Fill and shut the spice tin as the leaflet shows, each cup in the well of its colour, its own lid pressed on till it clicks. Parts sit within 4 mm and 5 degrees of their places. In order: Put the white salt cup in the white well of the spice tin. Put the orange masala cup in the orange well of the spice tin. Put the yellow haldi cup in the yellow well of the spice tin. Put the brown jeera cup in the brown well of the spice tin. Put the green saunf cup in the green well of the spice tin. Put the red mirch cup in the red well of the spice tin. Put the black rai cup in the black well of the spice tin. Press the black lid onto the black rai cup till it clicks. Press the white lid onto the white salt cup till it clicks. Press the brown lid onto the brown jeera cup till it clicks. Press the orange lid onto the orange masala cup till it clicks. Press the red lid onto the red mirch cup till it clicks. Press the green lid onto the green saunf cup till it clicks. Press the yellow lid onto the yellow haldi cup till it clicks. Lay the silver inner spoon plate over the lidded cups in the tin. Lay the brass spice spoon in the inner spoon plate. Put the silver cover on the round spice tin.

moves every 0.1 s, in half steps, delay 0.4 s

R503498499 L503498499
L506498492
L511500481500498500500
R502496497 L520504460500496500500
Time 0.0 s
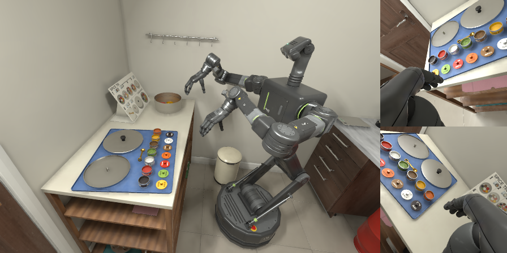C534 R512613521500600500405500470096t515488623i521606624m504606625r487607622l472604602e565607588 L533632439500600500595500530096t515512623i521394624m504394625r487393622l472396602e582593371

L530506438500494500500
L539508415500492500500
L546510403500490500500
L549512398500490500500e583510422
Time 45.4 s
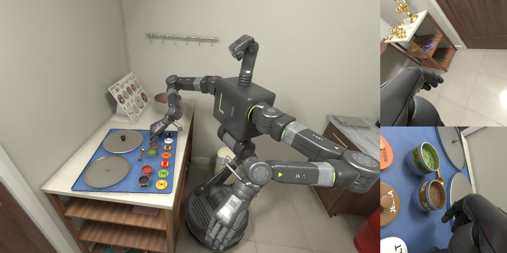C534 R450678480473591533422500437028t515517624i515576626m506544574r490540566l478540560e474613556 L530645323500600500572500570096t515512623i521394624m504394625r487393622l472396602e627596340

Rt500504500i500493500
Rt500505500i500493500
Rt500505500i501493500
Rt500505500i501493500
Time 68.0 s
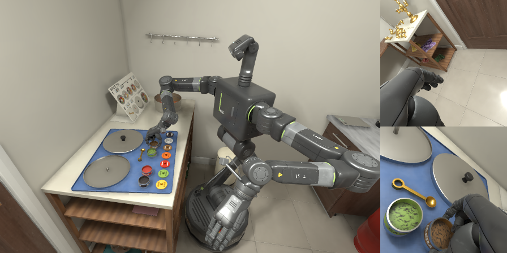C534 R450678463500600500401500511034t515512625i515579625m506544574r490540566l478539560e464608536 L530645323500600500572500570096t515512623i521394624m504394625r487393622l472396602e627596340

Rt501519497m500500497r500500497l501500497
Rt501522497i502479496m500500497r500500497l501501497
Rm500500497r500500497
Rm500500497r500500497l500500498
Rm500500497r500500497l500500498
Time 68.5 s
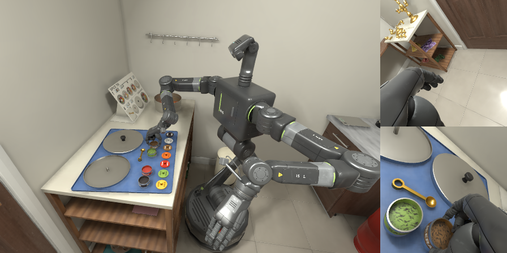C534 R450678463500600500401500511032t515514624i515577625m506544572r490540564l479539557e464608536 L530645323500600500572500570096t515512623i521394624m504394625r487393622l472396602e627596340

hold
R499494502t501521496m500500497r500501498l500501498
R499480502
R498454503
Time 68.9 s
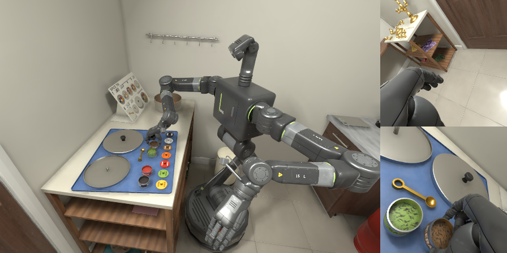C534 R450678463500600500401500511031t515514625i515577625m506544568r490540560l479540554e464608536 L530645323500600500572500570096t515512623i521394624m504394625r487393622l472396602e627596340

R499424504m500501498r499501499l500501499e499460512
R498398513500502500500e502446521
R499388529500506500500e508442530
R496392551500512500500r500502499l500501500
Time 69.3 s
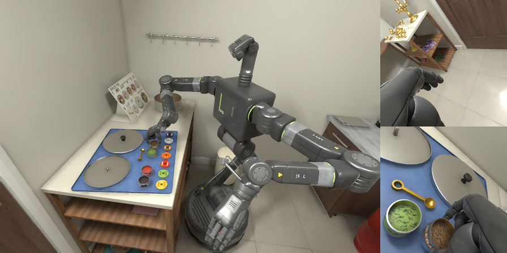C534 R450676463500600500401500511031t515514624i515577625m506544564r491541557l479540552e464608536 L530645323500600500572500570096t515512623i521394624m504394625r487393622l472396602e627596340

R496410575500516500500
R493430598501520498500
R492454614501524498500
R490476620500528500500
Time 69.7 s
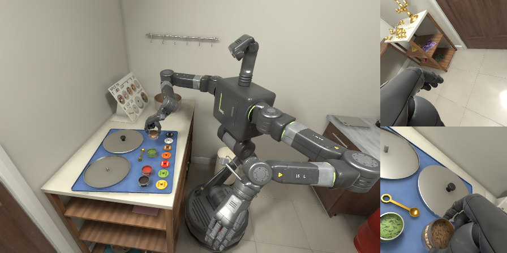C534 R450656467500600500401500514031t515515624i515577625m506545563r490541557l478541551e465598541 L530645322500600500572500570096t515512623i521394624m504394625r487393622l472396602e627596340

R490490624500528500500e567502593
R491498625500528500500e574504590
R492500624501526498500
R491500622501528498500
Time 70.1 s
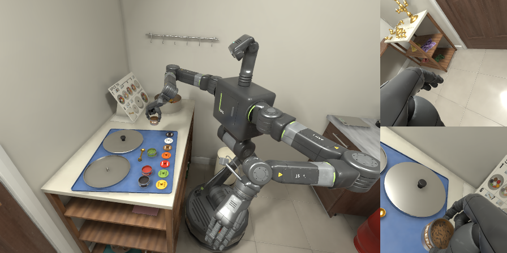C534 R449644486500600500404500528031t515515624i515577625m506545563r490543556l478542551e472593556 L530645323500600500572500570096t515512623i521394624m504394625r487393622l472396602e627596340

R491498622502528501500
R491500625502528501500
R491500625502528501500
R490498624500528500500
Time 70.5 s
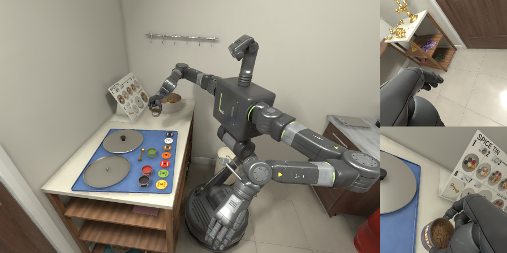C534 R447643511500600499411501545031t515515624i515577625m506545563r490543556l478542551e487594574 L530645323500600500572500570096t515512623i521394624m504394625r487393622l472396602e627596340

R491498622500528500500
R492498621501528498500
R491500622503528499500
R489500621502528501500e555512516 Le501500498
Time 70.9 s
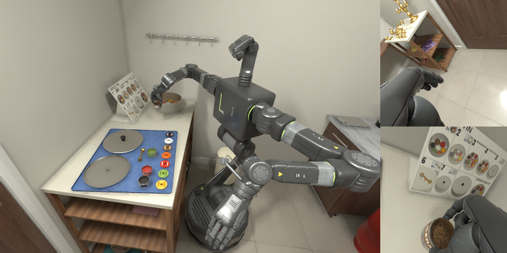C534 R445644535500600499421500562031t515515624i515577625m506545563r490543556l478542551e504597587 L530645323500600500572500570096t515512623i521394624m504394625r487393622l472396602e627596340

R489500621502528501500e548514511
R489498621500528500500e538512509
R490500620500526500500
R492508614500526500500
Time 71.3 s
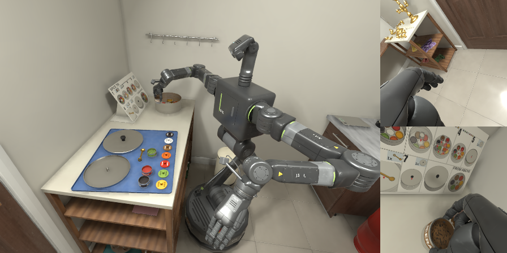C534 R444643557500600499433501574031t515515624i515577625m506545563r490543556l478542551e518599592 L530645323500600500572500570096t515512623i521394624m504394625r487393622l472396602e627596340

R493522605502524501500
R493530578502518501500
R495532545503510499500
R497524515
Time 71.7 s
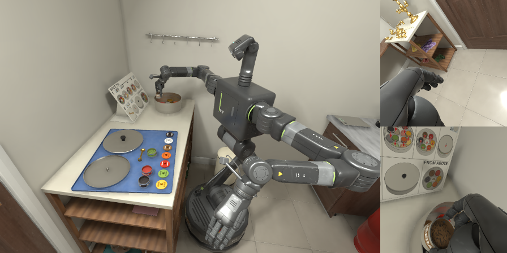C534 R442644584500600499450501586031t515515624i515577625m506545563r490543556l478542551e526601594 L530645323500600500572500570096t515512623i521394624m504394625r487393622l472396602e627596340

Rt500521496
hold
hold
hold
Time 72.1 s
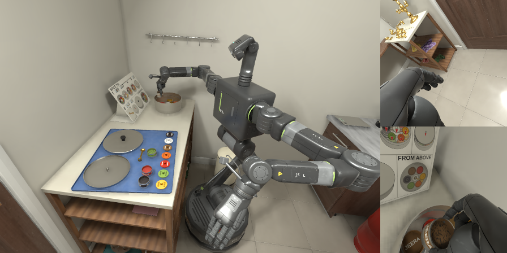C534 R441650598500600499459501591031t515515624i515577625m506545563r490543556l478542551e528600595 L530645323500600500572500570096t515512623i521394624m504394625r487393622l472396602e627596340

hold
hold
R498498496
R497498493
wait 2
